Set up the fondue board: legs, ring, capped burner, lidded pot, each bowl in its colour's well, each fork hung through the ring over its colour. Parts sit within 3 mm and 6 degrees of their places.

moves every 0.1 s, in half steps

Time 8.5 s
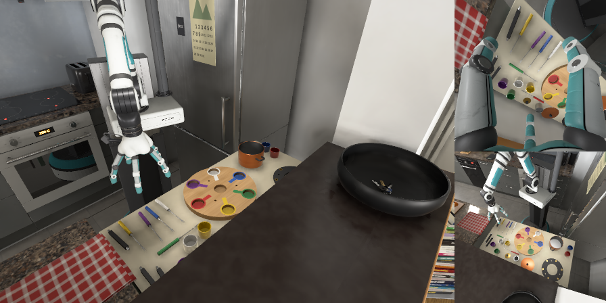C533 R429630413500600500587500549158t500410647i585472647m553573647r447573647l415472647e399510492

R498498501
R504494502t500504500i496501500m498497500r502497500l504501500
R512488503t500507500i493502500m496494500r504494500l507502500
R535492504t500510500i491503500m494492500r506492500l509503500
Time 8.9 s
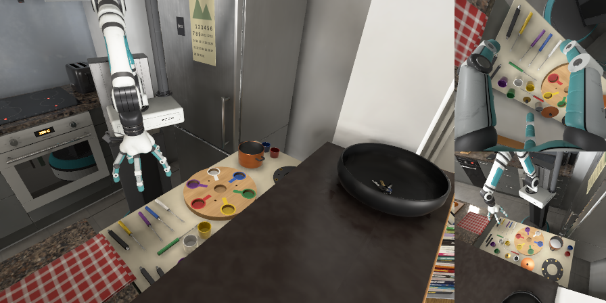C533 R432628413500600500587500549152t500416647i580474647m550568647r450568647l420474647e399510492

R564504505t500510500i491503500m494492500r506492500l509503500
R588520505t500509500i490503500m494492500r506492500l510503500
R601534505t500506500i490504500m494492500r506492500l510504500
R604542506t500505500i490504500m494491500r506491500l510504500
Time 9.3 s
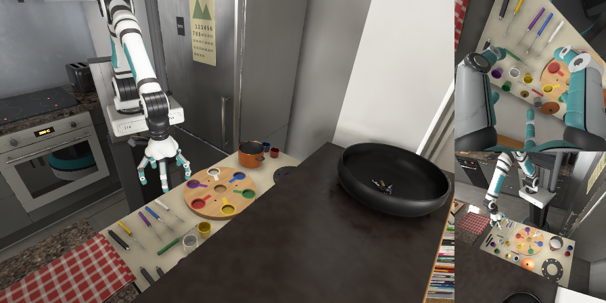C533 R452634414499600500587501549128t500427647i568478647m542558647r458558647l432478647e407513487

R602546507t500505500i490504500m494491500r506491500l510504500
R602548507t500506500i490503500m494491500r506491500l510503500
R602550507t500507500i489503500m493491500r507491500l511503500
R599552506t500508500i489503500m493491500r507491500l511503500
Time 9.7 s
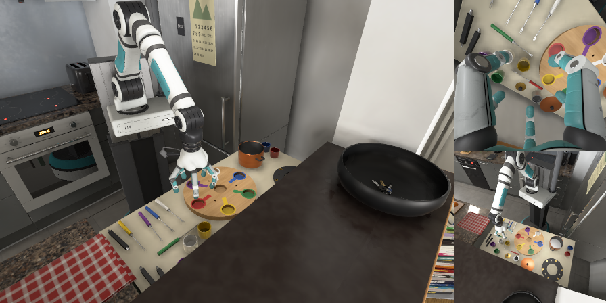C533 R476646415499600500587501549106t500434647i556482647m534547647r466547647l444482647e421522479

R599552506t500509500i496501500m497496500r503497500l504501500
R598554505t500509500i496501500m497496500r503496500l504501500
R596556506t500509500i496501500m498497500r502497500l504501500
R596558506t500504500
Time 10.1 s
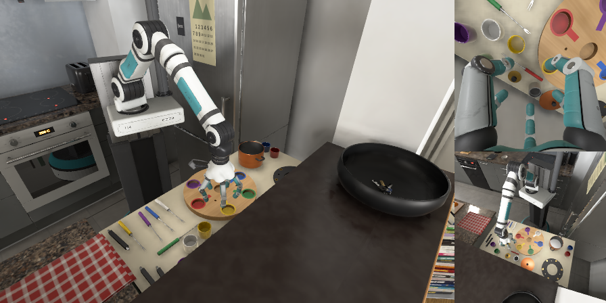C533 R498658416499600500587501549090t500445647i550484647m531542647r469543647l450484647e436535474

R595558504t500505500
R594562506t500503499i495502499m497496499r503495499l505502499
R591564505t500508499i489504498m493490498r507490498l511504498
R581564505t500502500i499501500m499499500r501499500l501501500
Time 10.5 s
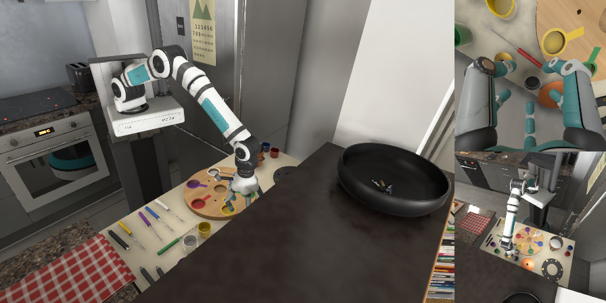C533 R520673418499600500587501549076t500451646i543486646m526536646r474536646l457486646e450553471

R570562503t500499500i504499500m502503500r498503500l496499500
R548550502
R523534501r498503500
R507518500
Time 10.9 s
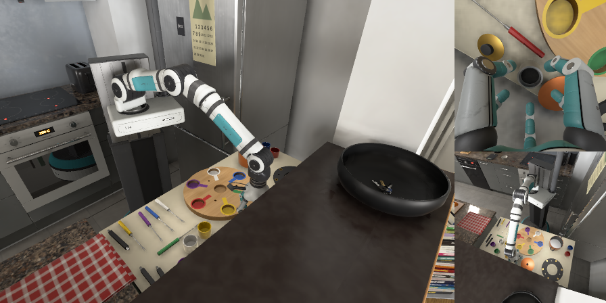C533 R529683418499600500587500549085t500449646i548485646m530541646r471540646l452485646e457569470

hold
hold
hold
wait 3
R496496501
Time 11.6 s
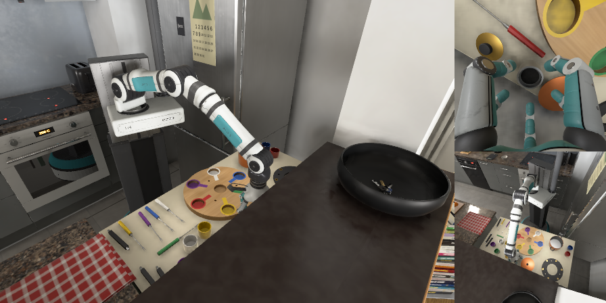C533 R529684418500600500587500549085t500449646i548484646m530541646r470541646l452484646e457570470

R494494502
hold
hold
R498498501500498500500
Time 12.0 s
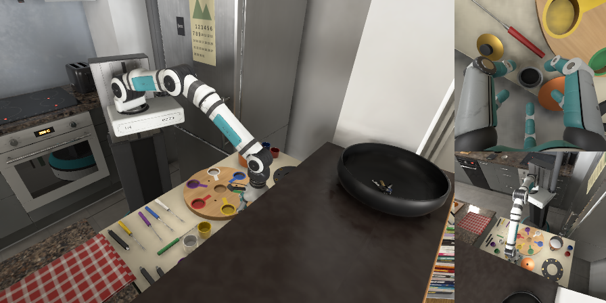C533 R529683418500600500587500549085t500449646i548484646m530541646r470541646l452484646e457569470

hold
R497506500t500504500i497501500m498497500r502497500l503501500
R497518500t500507500i493502500m496494500r504494500l507502500
R497530500t500510500i490503500m494492500r506492500l510503500
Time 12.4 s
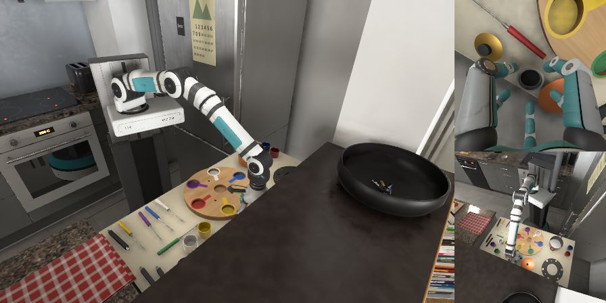C533 R529686418500600500587500550076t500454646i544486646m527537646r473537646l456486646e457571470

R496538501t500511500i489503500m493491500r507491500l511503500
R496534501t500511500i489503500m493491500r507491500l511503500
R498520501t500511500i489504500m493491500r507491500l511504500
R498508501t500503499i496501499m498497499r502496499l504502499
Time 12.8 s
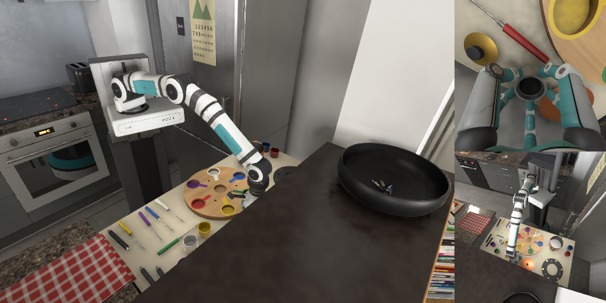C533 R529693418500600500587500550054t500465647i534489647m521529647r480528647l467489647e458576469

Rt500510496i486505494m491488494r509488494l514505494
Rt500519491i474509486m484478486r516478486l525508487
Rt500523488i469511482m481473482r520473482l530510483
Rt500523489i470510483m482474483r519474483
Rm482474484
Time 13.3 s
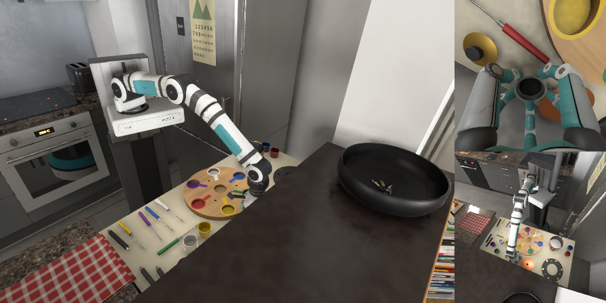C533 R529693418500600500587500550051t500467645i532489645m519528645r480527645l469490645e458577469

R497488502t500522490i470510484l529509485
R495474504m483473484
R486460518500498500500
R468450538500494500500
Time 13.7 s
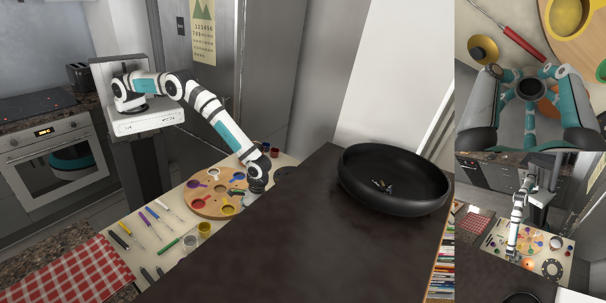C533 R528689419500600500586500550051t500467645i532489645m519528645r480527645l469490645e457571470

R452450560500492500500
R441458578500492500500
R430468591500490500500
R425476597501490502500
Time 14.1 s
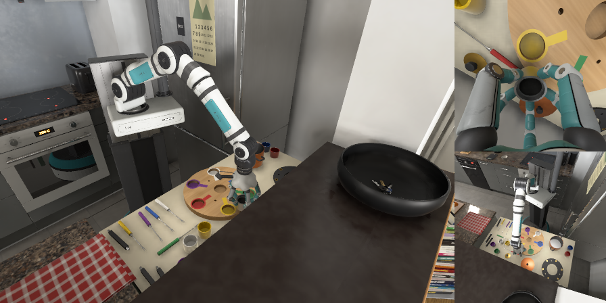C533 R516680436500600499583500556051t500467645i532489645m519528645r480527645l469490645e452549478

R423486601501490502500
R422494603503488500500
R427506596503488500500i471511484m483473484r519475484
R433518584501490502500
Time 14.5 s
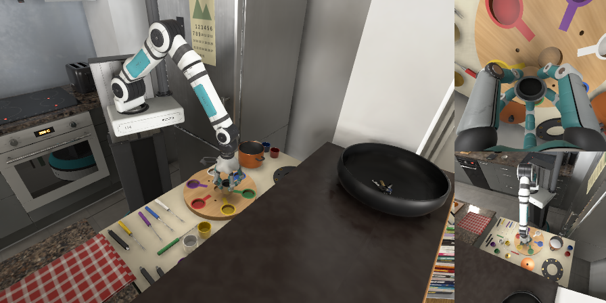C533 R500679458501600500578500563051t500467645i532489645m519528645r480527645l469490645e446535488

R451526561501494502500
R473528535
R488520514500498500500
hold
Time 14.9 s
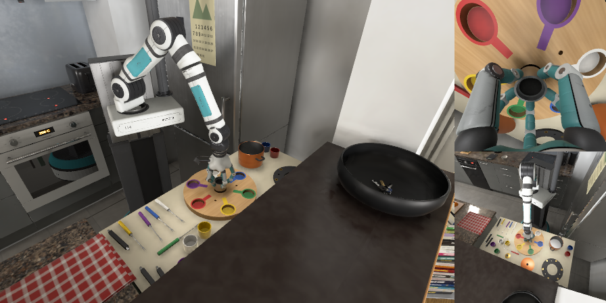C533 R493685467500600500576500565051t500467645i532489645m519528645r480527645l469490645e447534490

R496498501
hold
hold
R498498501
R498502501
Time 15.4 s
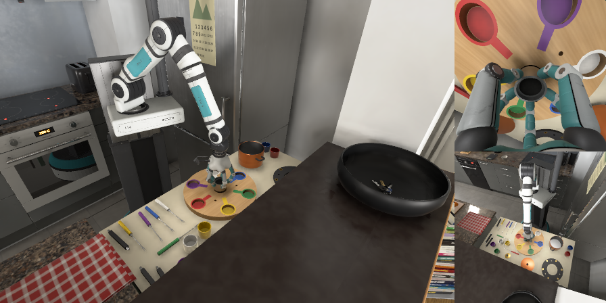C533 R493685467500600500575500566051t500467645i532489645m519528645r480527645l469490645e447534490

R498508501501500502500
R498516501
R498520501i471512484m484472484r520475483l528509485
R498520501
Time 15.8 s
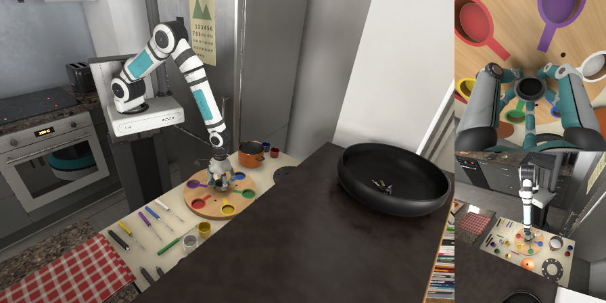C533 R493689467499600501575500566051t500467645i532489645m520528645r481527645l469490645e449537489

R497516502
R497508502
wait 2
R497500500
hold
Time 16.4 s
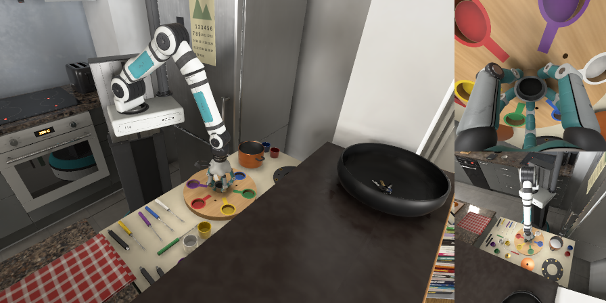C533 R493691467499600500575500566052t500466646i533489646m520528646r481527645l469490645e450539489

hold
Rt500517493i477510489m487478489r515480489l522506490
R497498502t500506498i492504497m495492497r505493497l508502497
Rt500499500i500500501m500500501r500500501l500500501
R497498500i501500500m500501500r500501500l499500500
hold
Rt500500499i500500499m500500499r500500499l500500499
Rt500497499i502499499m502501499r499502499l498499499
R497496502t500492500i506498500m504505500r495506500l492497500
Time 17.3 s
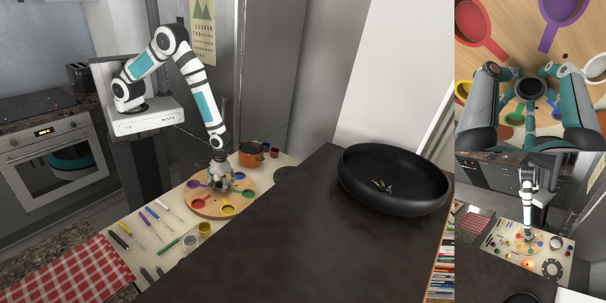C533 R493691467499600500575500566058t500463645i536488645m522530645r479530645l466489645e450538488

R497486502t500492501i508498501m505506501r494507501l491497501
R497472500i505499501m503505501r496505501l494498501
R500456490499502498500t500498501l497499501
R503448478498504497500m500501500
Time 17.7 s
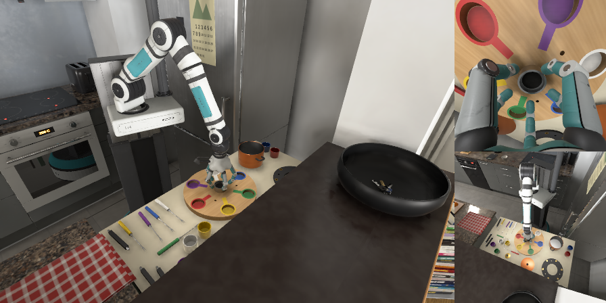C533 R493684465500600500576500565071t500456646i542487646m526536646r475535646l459487646e447535490

R513454451499506498500
R520466423500510500500
R525478402500512500500
R528486393500512500500
